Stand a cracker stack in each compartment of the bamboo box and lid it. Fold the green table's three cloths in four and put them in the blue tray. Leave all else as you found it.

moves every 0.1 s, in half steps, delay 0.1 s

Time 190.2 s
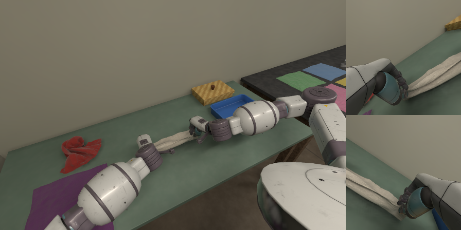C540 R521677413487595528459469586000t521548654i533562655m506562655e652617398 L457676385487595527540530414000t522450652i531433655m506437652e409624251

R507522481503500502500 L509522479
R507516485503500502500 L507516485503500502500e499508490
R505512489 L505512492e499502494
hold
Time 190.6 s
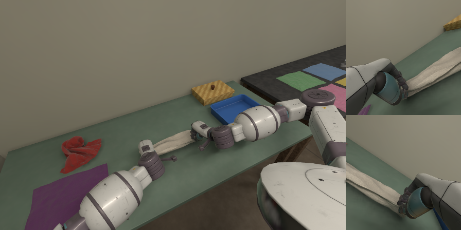C540 R522681410485594530460467585000t521548654i533562655m506562655e653620398 L459680381486594530540534415000t522450652i531433655m506437652e408628248

L501504498
hold
R500500500502500501500
hold
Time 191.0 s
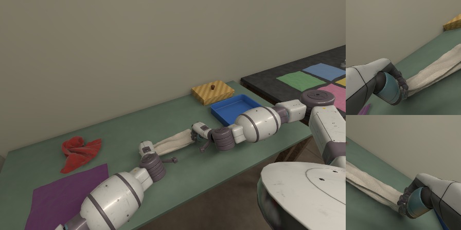C540 R523682409485594530460466585000t521548654i533562655m506562655e653621398 L459681381485594531540534415000t522450652i531433655m506437652e408628248

hold
hold
R501502498 L499502497
R503504495 L502504494
R505506492 L504506491
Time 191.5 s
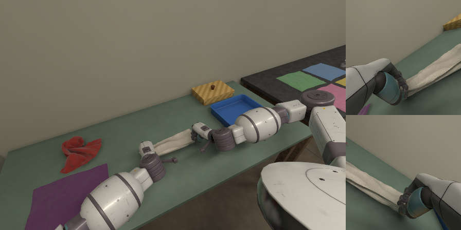C540 R523682409485594531460466585000t521548654i533562655m506562655e653621398 L459681381485594531540534415000t522450652i531433655m506437652e408628248

R505506489 L505508492
R505508489 L504508491
R505508489 L504508491
R504506491 L503506492
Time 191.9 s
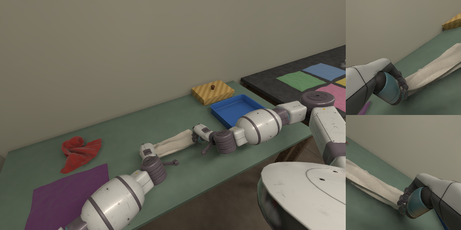C540 R524684406485594531460466585000t521548654i533562655m506562655e654622398 L460682379485594531540534415000t522450652i531433655m506437652e408629247

R503504495 L503504495
R502502497
hold
R500500500
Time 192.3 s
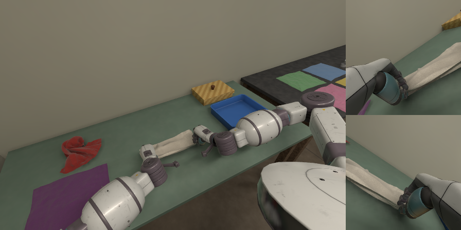C540 R524684405485594531460466585000t521548654i533562655m506562655e654623398 L460683378485594531540534415000t522450652i531433655m506437652e408630246

hold
Ri495484493 Li498516494
Rt502516494i496492496m500498497 Lt501489495i499508496m500496500
Rt502497498i499512501m500511499 Lt500506500i499493500m500486502
Rt502483500i501519500m500521500 Lt499518501i500484500m500482502
Rt502480500i500519500m500520500 Lt500521502i500481501m500484502
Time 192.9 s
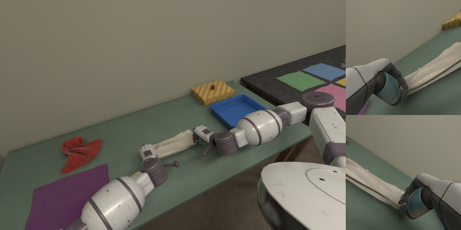C540 R524684405485594531460466585000t520549653i530566655m506565654e654623398 L460683378485594531540534415000t522450651i530432654m506432653e408630246

Rt500485501i499514499m500513500 Lt500514501i500487500m500490500
Rt500495500i500505499 Li500495500m500495500
Lt500501500
hold
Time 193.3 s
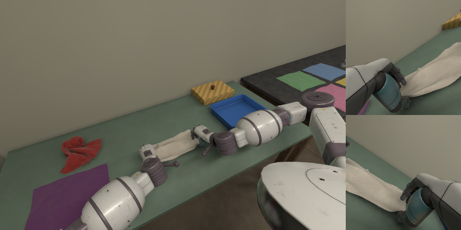C540 R524684405485594531460466585035t521530653i530586654m506585654e654623398 L460683378485594531540534415035t522470653i530414654m506415654e408630246

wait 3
R502496494 L503496495
R505490489e500490500 L505490489
R509484482e503484499 L509482482
R511478479498500499500e504488498 L510478478
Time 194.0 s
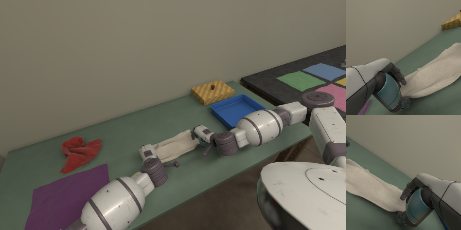C540 R525684404485594531460466585035t521530653i530585654m506586654e654622398 L461682377485594531540534415035t522470653i530414655m506414654e408629245

R510474480497500498500e504488498 L510474480497500498500
R507472485493500496500 L507472485495500497500
R504468491492500495500 L504466491491500496500e500468504
R502464494489500495500 L502466494487500494500e501462510
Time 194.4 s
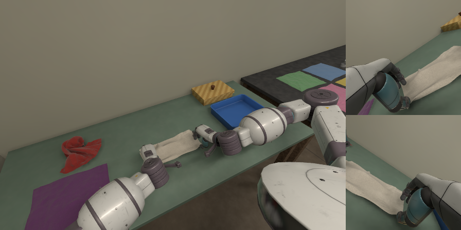C540 R527678400486595529459468586035t521530653i530585654m506586654e655619397 L463677373486595529540532414035t522470653i530414655m506414654e407626243

R501464498487500494500 L501462498487500494500
R500464500485500493500 L502464501485500493500
R500466500485500493500 L500466500485500493500
R500468500487500494500 L499470502487500494500
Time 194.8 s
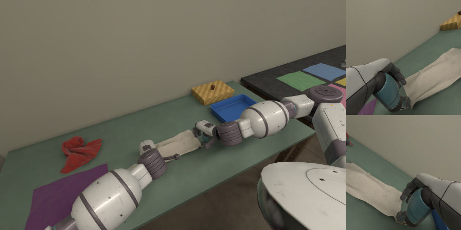C540 R527671399490597520458478588035t521530653i530585654m506586654e655614397 L464670371490597520541522412035t522470653i530414655m506414654e407619245

R500476500491500496500 L500476500492500495500
R500482500495500497500 L500482500495500497500
R500492500497500498500 L500492500
hold
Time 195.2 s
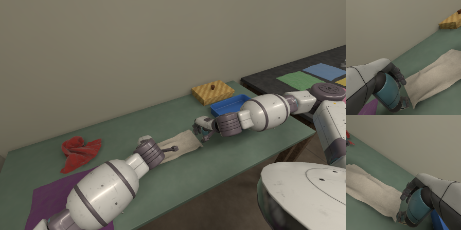C540 R528666399494599513458485589035t521530653i530585654m506586654e655611397 L464665371494599513542515410035t522470653i530414655m506414654e407616246

hold
R496502507500492500500t500498500i500502500m500502500e509494497 L502500501497508501500t500502500i500498500m500498500
R492502512499484497500t500495500i500506500m500505500 L501500503497516501500t500505500i500495500m500494500
R490500520499476497500t500491500i500509500m500508500 L501502506497524501500t500509500i500492500m500491500
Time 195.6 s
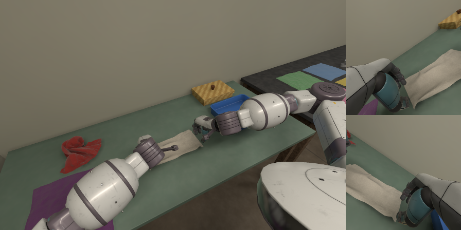C540 R527666399494599512456486589036t522530653i530586654m506586654e656611397 L464664371494599513540514409036t522470653i530413655m506414654e407615247

R487502525498470496500t500489500i500510500m500510500 L503504507496530500500t500511500i500490500m500490500e497494486
R486502529498466496500t500489500i500511500m500511500 L502502508496534500500t500511500i500489500m500489500
R486504529497464498500t500489500i500511500m500511500 L502502508496534500500t500511500i500489500m500489500
R485502526497464498500t500489500i500511500m500511500e517496492 L503502507496534500500t500511500i500489500m500489500
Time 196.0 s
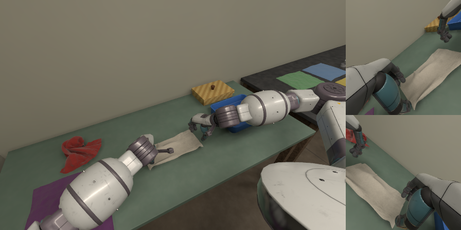C540 R524666404495599509436490576063t521517653i530600654m506600654e660611395 L464665373496599510517511402063t521484653i530400655m506400654e407614243

R485502526497466498500t500489500i500511500m500511500e510492495 L504504505496536500500t500511500i500489500m500489500
R484502528497466498500t500489500i500510500m500511500 L503504507496536500500t500511500i500490500m500489500
R484504528498466496500t500489500i500510500m500511500 L503504507496534500500t500511500i500490500m500489500
R484502528498466496500t500491500i500508500m500509500 L503502509497534498500t500509500i500492500m500492500e501494506
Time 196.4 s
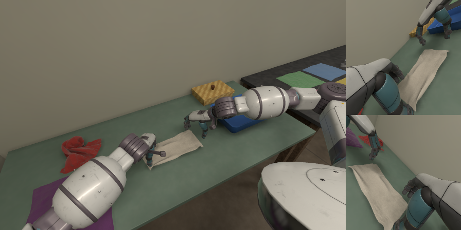C540 R521667410496600506418493557091t521503653i530614654m506614655e661610395 L465666374498600507492507401091t521497653i530386655m506386654e407613243

R485502526497464498500m500505500 L503502509497534498500
R485502526497464498500 L503502509496534500500
R485502526497466498500t500499500 L506502509496534500500
R483502527499466497500e477498509 L509504508496534500500
